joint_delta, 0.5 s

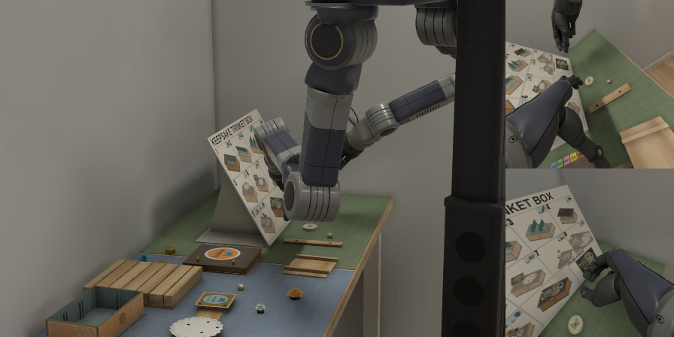R joints 90 61 -130 104 -12 -39 138, 467 -300 140, 48 42 -76, 65 -76 -1, 15, tips 16 32 124, 24 62 125, 7 62 125, -10 40 66, -21 39 60. L joints 3 13 -42 88 30 -66 -32, 384 -76 96, -3 -1 -100, -36 93 0, 96, tips 15 35 108, 21 -129 108, 4 -129 110, -13 -129 105, -30 -124 85. Torso joints 721. Base. Camera -708 1488 678, 60 -77 -24, -79 -61 -2

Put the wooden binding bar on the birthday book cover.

R500500499502499498500501t500500500i500500500m500501500r500500500l500500500 L377556468362465640607500i500500500m500500500r500500500l500500500
